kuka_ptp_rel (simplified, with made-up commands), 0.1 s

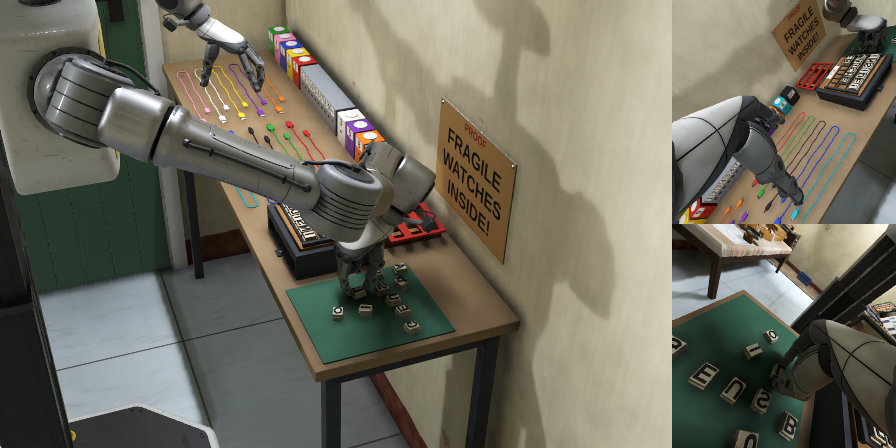R joints 60 34 -77 82 101 -96 -127, 531 -167 21, -3 0 -100, -100 -7 3, 9, tips 16 33 134, 17 69 135, 7 47 72, -11 43 65. L joints 12 106 -32 127 -101 28 -161, 425 359 238, 0 0 -100, -91 42 0, 104, tips 9 10 133, 25 -112 135, 6 -113 135, -11 -113 131. Torso joints 819. Base. Camera 38 -1388 1048, 29 78 -56, 94 -34 0

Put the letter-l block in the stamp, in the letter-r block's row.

R: PTP_REL {A1 0.56, A2 0.47, A3 0.49, A4 1.14, A5 0.65, A6 -0.56, A7 0.93}
R: GRIP(0.0)
